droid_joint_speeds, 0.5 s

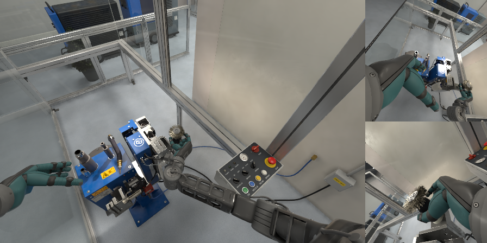R joints 13 16 -33 85 -58 -80 173, 610 -302 150, 95 -20 -24, -21 -98 -2, 37, tips 15 11 125, 15 83 126, 6 44 74, -10 40 66. L joints 42 33 -28 113 58 -88 87, 544 91 390, -9 -76 -64, -88 -25 41, 96, tips 15 12 123, 21 -106 124, 4 -106 125, -13 -107 122. Torso joints 560. Base. Head -36 50. Camera 222 -46 820, 52 -38 -76, -59 -81 0

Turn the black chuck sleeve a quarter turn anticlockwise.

[0.00, -0.07, 0.07, -0.05, -0.07, 0.05, 0.00, 0.66, 0.000, 0.015, 0.000, -0.001, -0.013, 0.000, 0.000, 0.000, 0.000, 0.000, 0.000, 0.000, 0.00, 0.00, 0.00, 0.00, 0.00, 0.00, 0.00, 0.00, 0.000, 0.000, 0.000, 0.000, 0.000, 0.000, 0.000, 0.000, 0.000, 0.000, 0.000, 0.000, -0.001, 0.000, 0.000, 0.000, 0.00, 0.00]
